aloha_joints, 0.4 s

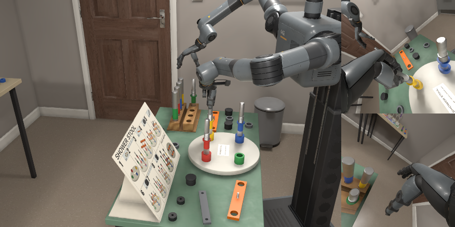R joints 28 120 -61 107 -105 26 -124, 440 -522 236, 0 -1 -100, 87 -50 1, 96, tips 17 -13 122, 29 106 123, 6 107 125, -18 107 121. L joints 80 43 -87 111 103 -41 -36, 426 -86 212, 1 -2 -100, 33 94 -1, 11, tips 16 -31 123, 25 -60 125, 6 -58 124, -14 -42 56. Torso joints 717. Base. Camera 801 1314 916, -12 -88 -46, -99 15 -3
[1.395, 0.744, -1.522, 1.941, 1.802, -0.717, -0.627, 0.12, 0.016, -0.031, 0.123, 0.025, -0.060, 0.125, 0.006, -0.058, 0.124, -0.014, -0.042, 0.056, 0.482, 2.089, -1.058, 1.876, -1.839, 0.455, -2.168, 1.00, 0.017, -0.013, 0.122, 0.029, 0.106, 0.123, 0.006, 0.107, 0.125, -0.018, 0.107, 0.121, 0.717, 0.000, 0.000, 0.000]

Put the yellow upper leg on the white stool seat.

[1.375, 0.725, -1.532, 1.915, 1.792, -0.710, -0.642, 0.00, 0.021, -0.060, 0.111, 0.024, -0.043, 0.118, 0.006, -0.045, 0.118, -0.013, -0.042, 0.057, 0.483, 2.081, -1.056, 1.868, -1.834, 0.460, -2.176, 1.00, 0.017, -0.013, 0.122, 0.029, 0.106, 0.124, 0.006, 0.107, 0.125, -0.018, 0.107, 0.121, 0.716, 0.000, 0.000, 0.000]
